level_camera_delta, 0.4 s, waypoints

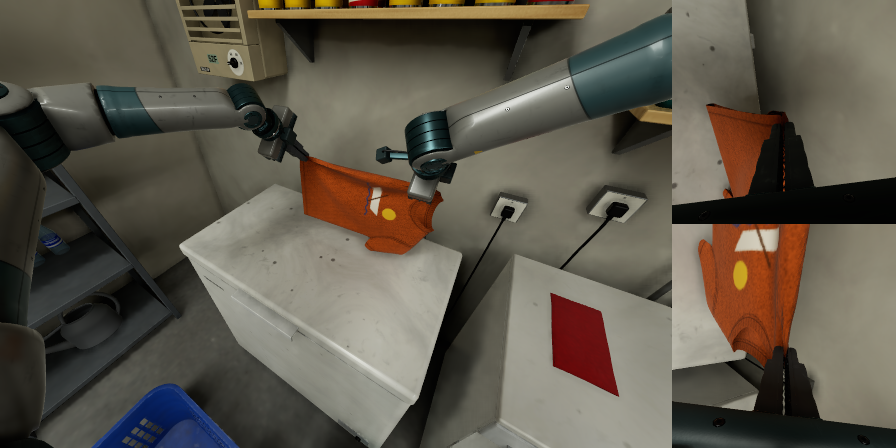R 235 326 524, 35 70 62, 34 -71 62, 4. L -101 325 709, 34 70 62, 33 -71 62, 3. Base. Head 9 40. Camera 632, 0 65 76, 100 0 0

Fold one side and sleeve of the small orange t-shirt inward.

R477544460500500500498 L478546459500500500499 B500500500 E500500
